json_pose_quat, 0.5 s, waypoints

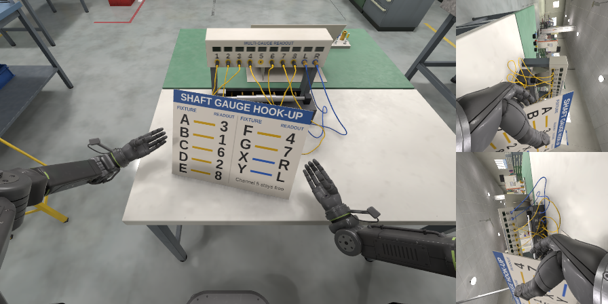R 457 -251 160, 52 59 61, 83 -21 -51, 61, tips 13 2 104, 18 76 105, 3 77 105, -11 77 102, -23 78 91. L 581 229 167, 9 -87 49, -84 20 51, 61, tips 13 -2 105, 18 -76 105, 3 -76 105, -11 -77 102, -23 -78 91. Base. Head 0 53. Camera 128 0 671, 61 0 -80, 0 -100 0
{"right": {"position": [0.457, -0.251, 0.160], "rotation": [0.627, -0.439, -0.031, -0.643], "gripper": 0.061, "thumb": [0.013, 0.002, 0.104], "index": [0.018, 0.076, 0.105], "middle": [0.003, 0.077, 0.105], "ring": [-0.011, 0.077, 0.102], "little": [-0.023, 0.078, 0.091]}, "left": {"position": [0.581, 0.229, 0.167], "rotation": [0.746, 0.462, -0.209, 0.432], "gripper": 0.061, "thumb": [0.013, -0.002, 0.105], "index": [0.018, -0.076, 0.105], "middle": [0.003, -0.076, 0.105], "ring": [-0.011, -0.077, 0.102], "little": [-0.023, -0.078, 0.091]}, "base": [0.000, 0.000, 0.000], "head": [-0.002, 0.919]}

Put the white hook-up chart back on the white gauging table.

{"right": {"position": [0.422, -0.256, 0.167], "rotation": [0.629, -0.436, -0.033, -0.643], "thumb": [0.013, 0.003, 0.104], "index": [0.018, 0.077, 0.105], "ring": [-0.010, 0.077, 0.102]}, "left": {"position": [0.552, 0.250, 0.175], "rotation": [0.748, 0.461, -0.211, 0.428], "middle": [0.003, -0.077, 0.105]}}
